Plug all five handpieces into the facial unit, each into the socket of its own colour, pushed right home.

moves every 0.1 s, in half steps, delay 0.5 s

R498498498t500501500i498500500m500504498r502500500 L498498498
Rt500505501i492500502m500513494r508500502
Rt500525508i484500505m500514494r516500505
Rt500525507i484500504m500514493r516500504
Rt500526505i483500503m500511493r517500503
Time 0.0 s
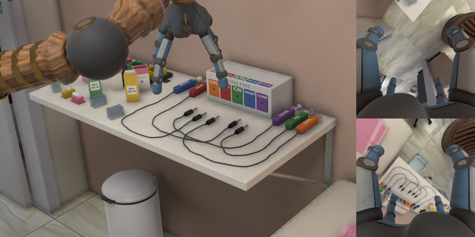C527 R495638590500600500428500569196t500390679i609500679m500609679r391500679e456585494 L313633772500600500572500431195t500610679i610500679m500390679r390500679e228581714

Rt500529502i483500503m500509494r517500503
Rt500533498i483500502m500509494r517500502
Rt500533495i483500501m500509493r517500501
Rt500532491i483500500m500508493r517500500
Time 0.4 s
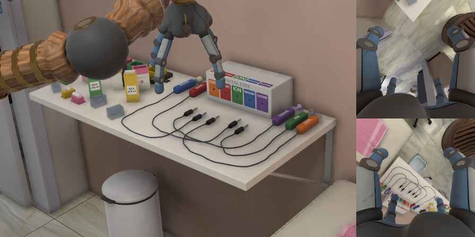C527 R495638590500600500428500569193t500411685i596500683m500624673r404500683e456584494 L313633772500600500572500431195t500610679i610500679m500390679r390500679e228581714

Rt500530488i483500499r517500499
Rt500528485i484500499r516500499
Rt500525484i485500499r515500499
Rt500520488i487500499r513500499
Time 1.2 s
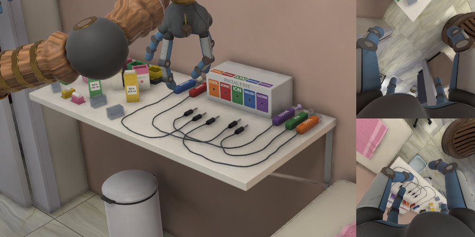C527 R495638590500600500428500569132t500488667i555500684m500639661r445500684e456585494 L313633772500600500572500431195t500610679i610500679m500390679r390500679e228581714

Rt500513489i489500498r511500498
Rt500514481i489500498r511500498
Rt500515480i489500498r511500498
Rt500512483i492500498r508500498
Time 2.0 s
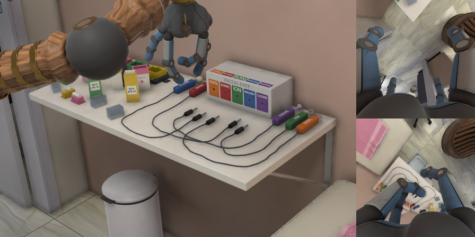C527 R494638590500600500428500569092t500527637i527500680m500639661r473500680e455584494 L313633772500600500572500431195t500610679i610500679m500390679r390500679e228581714

Ri499500500r501500500 B528500500
B523500500
B511500500
hold
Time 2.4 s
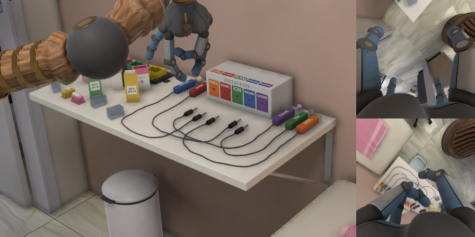C527 R496637591500600500428500569086t500534623i523500679m500639661r477500679e458585497 L315632774500600500572500431195t500610679i610500679m500390679r390500679e230581717

hold
hold
hold
hold
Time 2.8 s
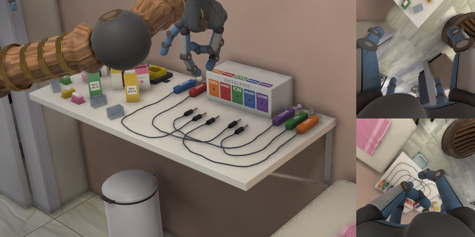C527 R505639601499600499428500569085t500534621i522500679m500639661r478500679e464584503 L324634783499600499572500431195t500610679i610500679m500390679r390500679e237581724

hold
R498498496
L493494492
hold
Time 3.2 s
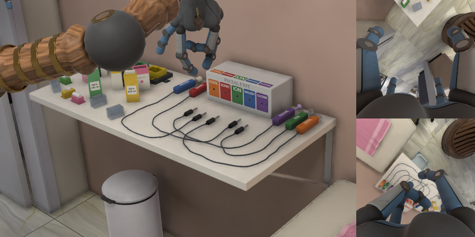C527 R502637597500600500428500569085t500534621i522500679m500639661r478500679e464584503 L321633780500600500572500431195t500610679i610500679m500390679r390500679e236581723

R498498498
R497512520502506500500
R497524546506514500500
R495534563510524501500
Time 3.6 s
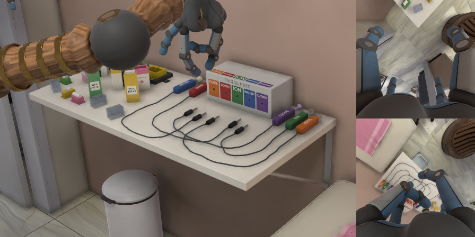C527 R503638599500600500428500569085t500534622i522500679m500639661r478500679e464584503 L322633781500600500572500431195t500610679i610500679m500390679r390500679e236581723

R493536567512530501500t500500501e517522535
R491534565512532499500e514518533
R490530561514532499500e514522531
R492530555516532501500e512524523
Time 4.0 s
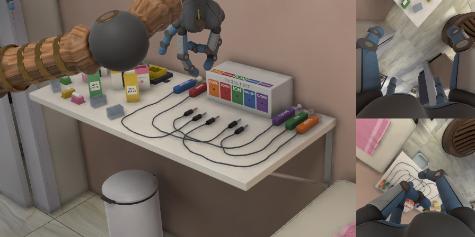C527 R503640603500600502431499573085t500534621i522500679m500639661r478500679e465586505 L322633781500600500572500431195t500610679i610500679m500390679r390500679e236581723

R494528553516532501500
R494528551514532499500
R492528549514532499500
R492526549514532501500
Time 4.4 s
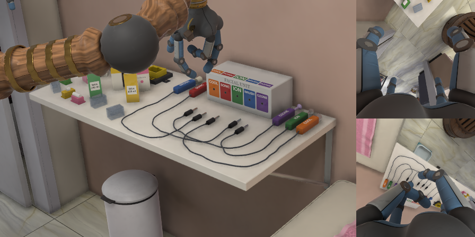C527 R501648618501600510450492586085t500534622i522500679m500639661r478500679e469590512 L322633781500600500572500431195t500610679i610500679m500390679r390500679e236580723

R493524547514532501500t500500499e508516522
R493524547514532499500
R493524547514532499500
R491526547516532501500
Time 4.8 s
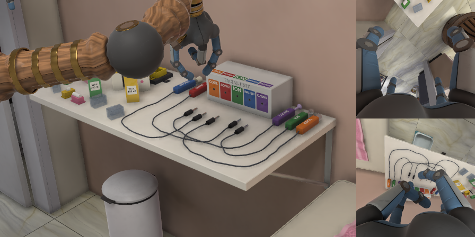C527 R500655630504598519473483595085t500534622i522500679m500639661r478500679e470595516 L322633781500600500572500431195t500610679i610500679m500390679r390500679e236581723

R493526547516534499500
R493526547514532499500e506512530
R492528549514532501500t500500501
R492528551514532501500
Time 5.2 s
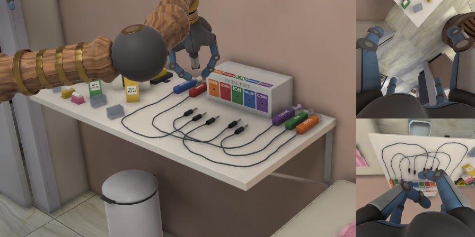C527 R499661642510596527497473596085t500534621i522500679m500639661r478500679e472598520 L322633781500600500572500431195t500610679i610500679m500390679r390500679e236581723

R492530555514532499500
R492530557514532499500
R490532561514532499500e506524558
R491538569514532499500e505528568
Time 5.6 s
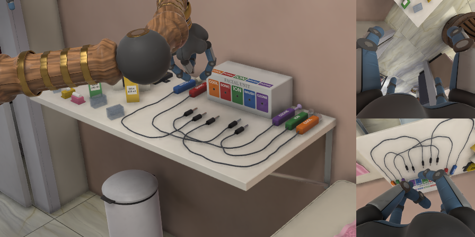C527 R498667653517593534521463591085t500534622i522500679m500639661r478500679e473601525 L322633781500600500572500431195t500610679i610500679m500390679r390500679e236581723

R490544577514532499500e502536584
R489564575510524499500e498546582 Le508506503
R493578567506512500500e496554577 Le508506503
R495576542t500500499e494552557
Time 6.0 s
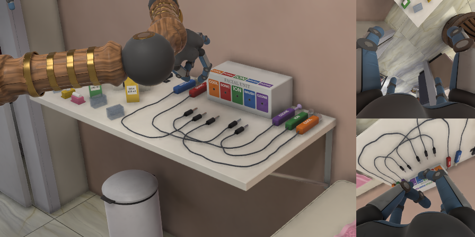C527 R497674666525589537542455579085t500534622i522500679m500639661r478500679e475606535 L322633781500600500572500431195t500610679i610500679m500390679r390500679e236581723

R497564518e496542530
R498536500
R500512494
R502496496
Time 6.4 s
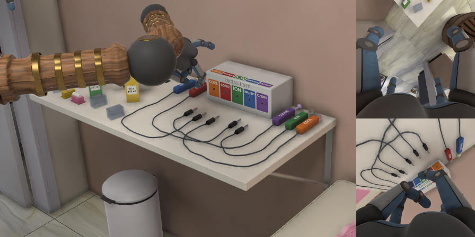C527 R495687683532587538555450567085t500534622i522500679m500639661r478500679e474615551 L322633781500600500572500431195t500610679i610500679m500390679r390500679e236581723

Rt500500501
hold
hold
R502498498500502500500
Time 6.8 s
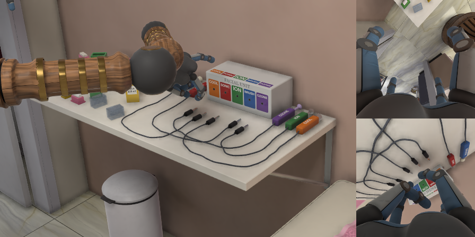C527 R495696686532586539555450567085t500534621i522500679m500639661r478500679e474620554 L322633781500600500572500431195t500610679i610500679m500390679r390500679e236581723

hold
R502498496
hold
hold
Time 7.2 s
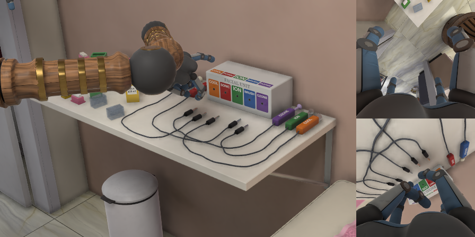C527 R495696686532587539555450567085t500534622i522500679m500639661r478500679e474621554 L322633781500600500572500431195t500610679i610500679m500390679r390500679e236581723

hold
R501516508500502500500t500500499
R501536518500504500500
R502552526500510500500
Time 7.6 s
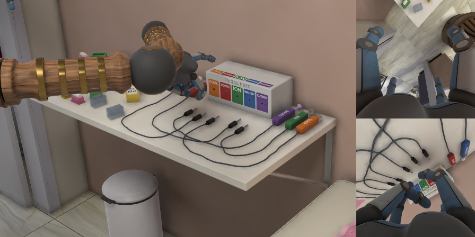C527 R495696685532587538556450566085t500534622i522500679m500639661r478500679e474621554 L322633781500600500572500431195t500610679i610500679m500390679r390500679e236581723

R502554528502514500500e488536553
R500548524502512500500e487530547
R501534516t500500501e490522535
R500518506500502500500
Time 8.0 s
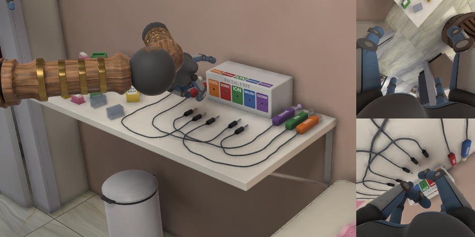C527 R496700687533587538557450566085t500534622i522500679m500639661r478500679e473623557 L322633781500600500572500431195t500610679i610500679m500390679r390500679e236581723

R500504500500502500500
R500496498
hold
hold
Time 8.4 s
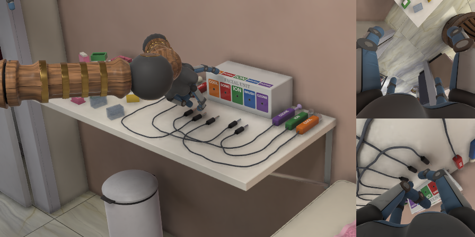C527 R496711693535587535562450561085t500534622i522500679m500639661r478500679e471629565 L322633781500600500572500431195t500610679i610500679m500390679r390500679e236581723

hold
hold
Rt500500499
hold
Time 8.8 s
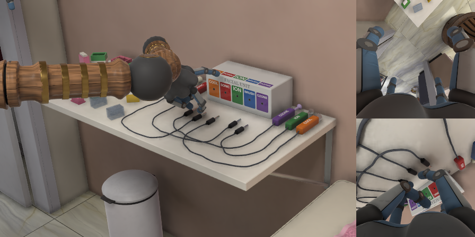C527 R496712694536587535562450560085t500535622i522500679m500639661r478500679e471630566 L322633781500600500572500431195t500610679i610500679m500390679r390500679e236581723

hold
R500522498504500502500
R500544496506500504500
R502544496
R502528496t500500501
R500512496
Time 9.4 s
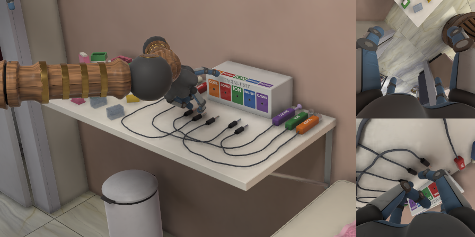C527 R496712694536587535562450560085t500535621i522500679m500639661r478500679e471630566 L322633781500600500572500431195t500610679i610500679m500390679r390500679e236581723

hold
R500502498r498498500
Rr498496500
Ri493500499r507497499
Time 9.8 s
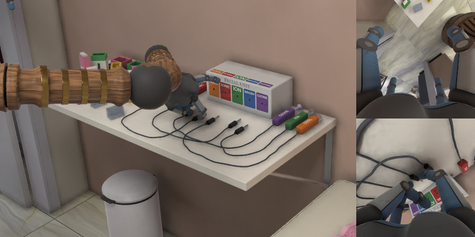C527 R497719694534586537563450559085t500535621i522500679m500639661r478500679e470636565 L322633781500600500572500431195t500610679i610500679m500390679r390500679e236581723

Ri493500500r507496500
Ri495500500r506496500
Rr501497500
Rr498497501
Ri500499501r497497501
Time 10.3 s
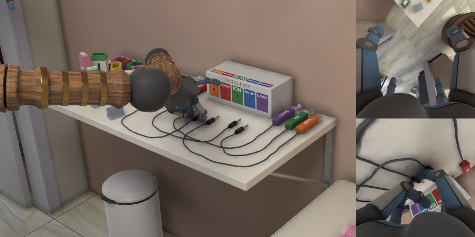C527 R496720694534586537563450559085t500535622i522500679m500639661r478501678e470636565 L322633781500600500572500431195t500610679i610500679m500390679r390500679e236581723

Ri501499501r497497502
hold
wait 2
Ri489500495r508500497
Ri486500492r514500492
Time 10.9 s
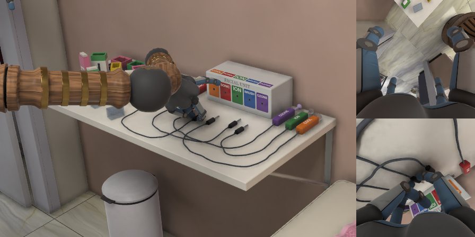C527 R496720694535586537563450559085t500535622i516500679m500639661r483500678e470636565 L322633781500600500572500431195t500610679i610500679m500390679r390500679e236581723

Rr513499492
Rr512498493
Ri489499494r511498494
hold
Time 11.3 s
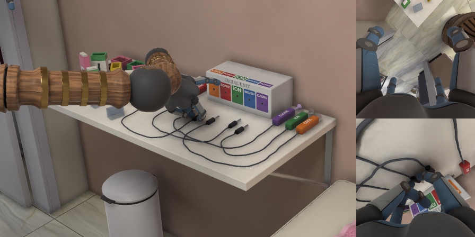C527 R496720694535586537563450559085t500535622i516500680m500639661r483500679e470636565 L322633781500600500572500431195t500610679i610500679m500390679r390500679e236581723

hold
hold
hold
Ri488499494r510499496
Ri486499491r514499491
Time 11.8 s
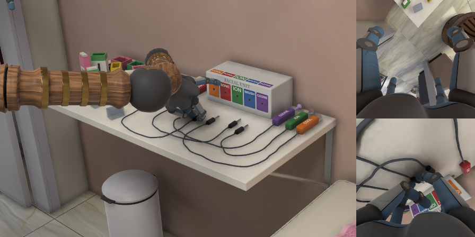C527 R496720694534586537563450559085t500535622i514501678m500639661r485501678e470636565 L322633781500600500572500431195t500610679i610500679m500390679r390500679e236581723

hold
hold
Ri486499492r514499492
hold
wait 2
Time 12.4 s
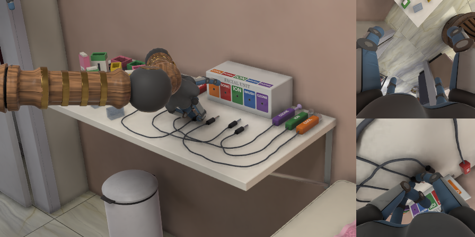C527 R496720694534586537563450559085t500535622i513500678m500639661r485501678e470636565 L322633781500600500572500431195t500610679i610500679m500390679r390500679e236581723

hold
R500486498e500488504
R500468496
R504444496
R514432493
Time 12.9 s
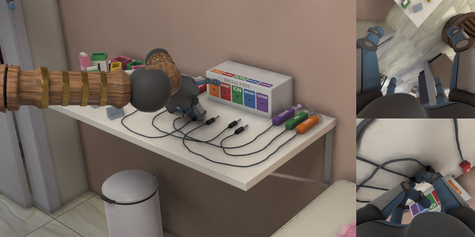C527 R496720694534586537563450559085t500535622i513500678m500639661r485501677e470636565 L322633781500600500572500431195t500610679i610500679m500390679r390500679e236581723

R541438485500498500500e506468496
R569456477498496500500e505472492
R588476474498496498500e503484492
R594494471498496498500e502500496
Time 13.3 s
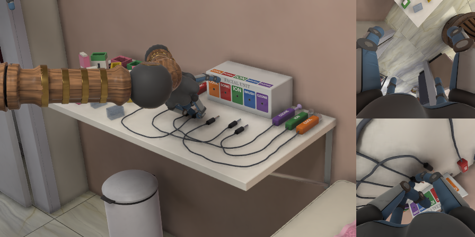C527 R497714694534586537563450559085t500535622i513500678m500639661r485500677e471632564 L322633781500600500572500431195t500610679i610500679m500390679r390500679e236581723

R597504477e499508508
R589512487500498498500
R568518503
R545522511
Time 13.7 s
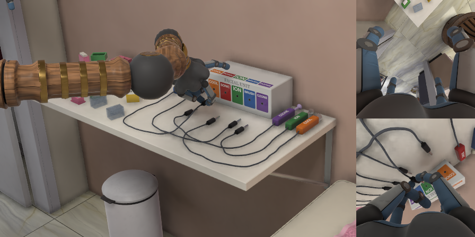C527 R510705690534587536561450561085t500535622i513500678m500639661r485500677e473626561 L322633781500600500572500431195t500610679i610500679m500390679r390500679e236581723

R519514511
hold
R498498498
R498498496500500498500
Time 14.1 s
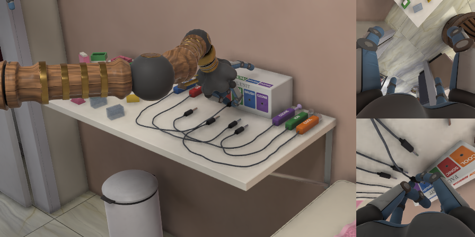C527 R529707688534587536560450563085t500535622i513500678m500639661r485500677e472629563 L322633781500600500572500431195t500610679i610500679m500390679r390500679e236581723

hold
hold
R504502504
R507502508
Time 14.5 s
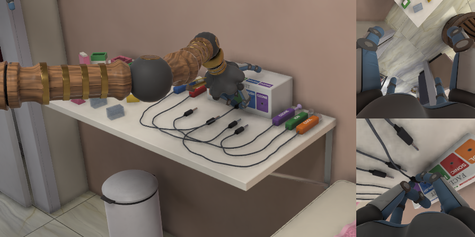C527 R532709689534587537560450563085t500535622i513500678m500639661r485500677e471630566 L322633781500600500572500431195t500610679i610500679m500390679r390500679e236581723

R507500508
R508498505
R511498507
R511498509
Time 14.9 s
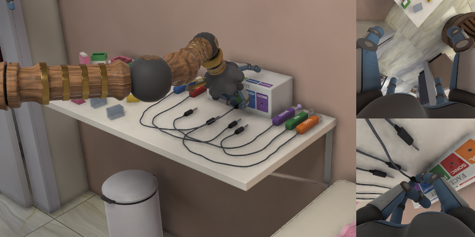C527 R532709690535586536559450563085t500535622i513500678m500639661r485500677e471630567 L322633781500600500572500431195t500610679i610500679m500390679r390500679e236581723

R504500506
hold
R500498496
hold
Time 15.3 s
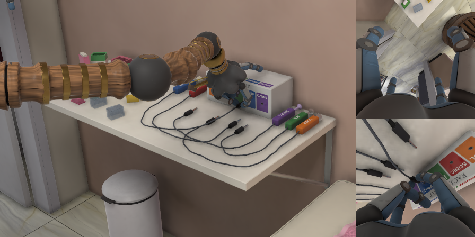C527 R534710692535587536560450563085t500535622i513500678m500639661r485500677e470631570 L322633781500600500572500431195t500610679i610500679m500390679r390500679e236581723

hold
hold
R506498504
R511498511e489500535
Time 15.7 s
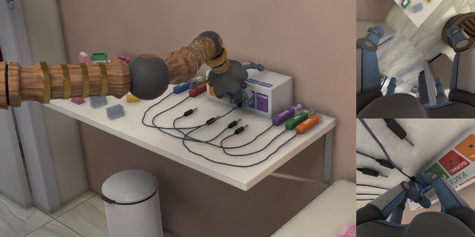C527 R535710693535587536560450563085t500535622i513500678m500639661r485500677e469631572 L322633781500600500572500431195t500610679i610500679m500390679r390500679e236581723

R513498515
R513496515
R515496513
R515496513
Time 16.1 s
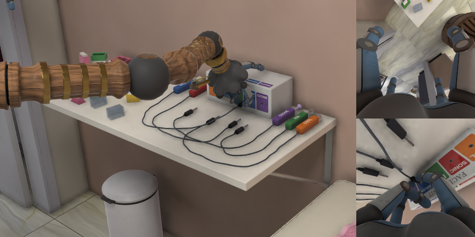C527 R535710693535586536559450563085t500535622i513499678m500639661r485500677e469632573 L322633781500600500572500431195t500610679i610500679m500390679r390500679e236581723

R511498509
hold
hold
hold
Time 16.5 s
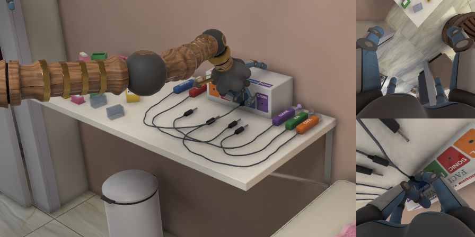C527 R538709697534587536560450563085t500535622i512496677m500639661r485497677e467631578 L322633781500600500572500431195t500610679i610500679m500390679r390500679e236581723

R498504496
R496504494
hold
hold
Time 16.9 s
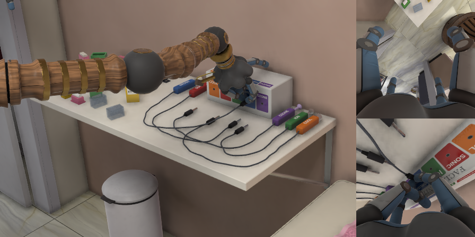C527 R539708698534587536560450563085t500535622i510497676m500639661r488497676e466631580 L322633781500600500572500431195t500610679i610500679m500390679r390500679e236581723

hold
Ri507500500r493500500
hold
hold
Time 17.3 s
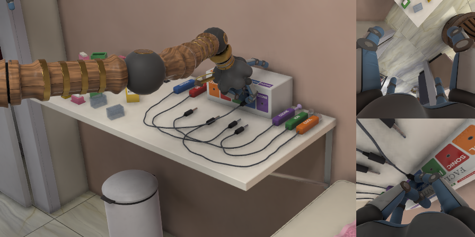C527 R539709697535587536560450563085t500535622i509499676m500639661r488499676e467631579 L322633781500600500572500431195t500610679i610500679m500390679r390500679e236581723

Ri507500500r493500500
Ri507500501r493500500
Ri507500503r495500502
Rr498500503
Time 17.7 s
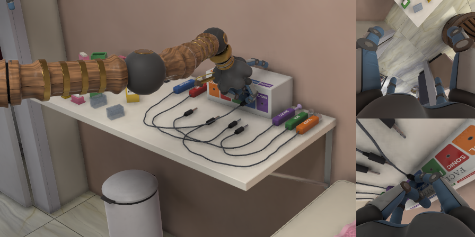C527 R539709697535587536559450563085t500535622i513499675m500639661r485499675e467631579 L322633781500600500572500431195t500610679i610500679m500390679r390500679e236581723

Ri502500502r502501501
Ri500501501r502501501
R498498496r501500501
hold
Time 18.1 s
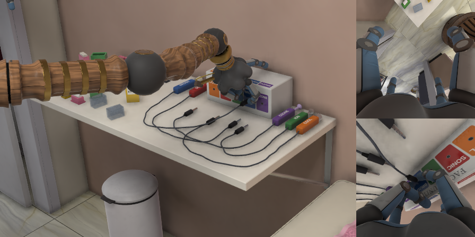C527 R539709698535586536559450563085t500535622i521499676m500639661r477499676e467631579 L322633781500600500572500431195t500610679i610500679m500390679r390500679e236581723

Ri499500500r500500501
R500498496
hold
R493502490
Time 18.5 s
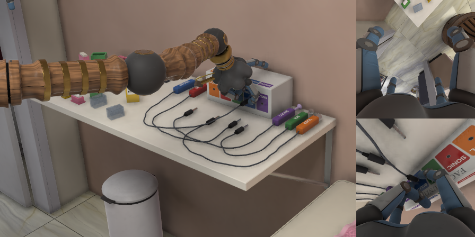C527 R539709697535587536559450563085t500535622i523500679m500639661r478500678e467631579 L322633781500600500572500431195t500610679i610500679m500390679r390500679e236581723

R485506481
R480508473
R478508474e506504475
R484508479500498500500e503502486
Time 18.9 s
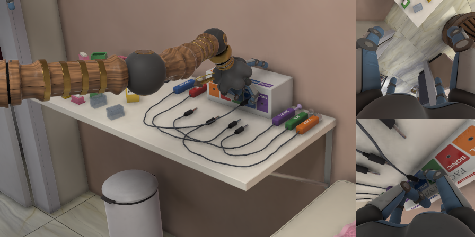C527 R539709697535586536559450563085t500535622i522500679m500639661r477500679e467631579 L322633781500600500572500431195t500610679i610500679m500390679r390500679e236581723

hold
R498500494
hold
hold
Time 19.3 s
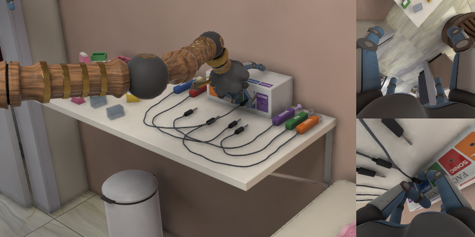C527 R535711693535586536559450563085t500535622i522500679m500639661r477500679e469632572 L322633781500600500572500431195t500610679i610500679m500390679r390500679e236581723

hold
hold
hold
hold
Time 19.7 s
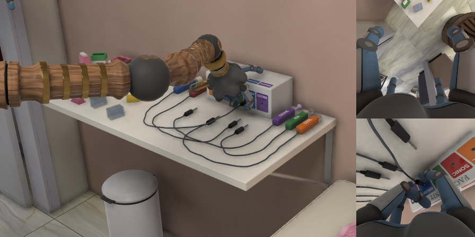C527 R534712692535586536559450563085t500535622i522500679m500639661r477500679e470632570 L322633781500600500572500431195t500610679i610500679m500390679r390500679e236581723

hold
R500498496i493500499r507500499
Ri486500492r514500492
Ri486500492r514500492
Ri486500492r514500492
Ri488500492r512500492
